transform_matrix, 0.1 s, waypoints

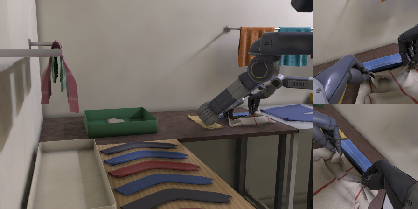R 631 -72 41, 6 12 -99, 92 37 10, 0, tips 14 40 125, 21 51 126, 4 49 125, -12 47 122, -27 49 109. L 621 74 42, 43 -33 -84, -90 -18 -39, 0, tips 12 -40 126, 20 -50 125, 3 -50 126, -13 -47 122, -27 -49 109. Base. Camera -1135 972 468, 95 -25 -19, -26 -97 0
right matrix: -0.380 0.923 0.062 0.631 0.921 0.371 0.123 -0.072 0.091 0.104 -0.990 0.041; gripper: 0.000; thumb: 0.014 0.040 0.125; index: 0.021 0.051 0.126; middle: 0.004 0.049 0.125; ring: -0.012 0.047 0.122; little: -0.027 0.049 0.109
left matrix: 0.023 -0.903 0.430 0.621 -0.926 -0.181 -0.332 0.074 0.377 -0.391 -0.840 0.042; gripper: 0.000; thumb: 0.012 -0.040 0.126; index: 0.020 -0.050 0.125; middle: 0.003 -0.050 0.126; ring: -0.013 -0.047 0.122; little: -0.027 -0.049 0.109
base: 0.000 0.000 0.000

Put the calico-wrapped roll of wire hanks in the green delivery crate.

right matrix: -0.339 0.938 0.069 0.631 0.935 0.329 0.129 -0.073 0.098 0.108 -0.989 0.051; thumb: 0.017 0.061 0.117; index: 0.020 0.040 0.121; middle: 0.005 0.045 0.123
left matrix: -0.005 -0.922 0.388 0.619 -0.908 -0.159 -0.388 0.079 0.419 -0.354 -0.836 0.050; thumb: 0.017 -0.063 0.118; index: 0.020 -0.038 0.120; middle: 0.005 -0.045 0.123; little: -0.027 -0.050 0.109
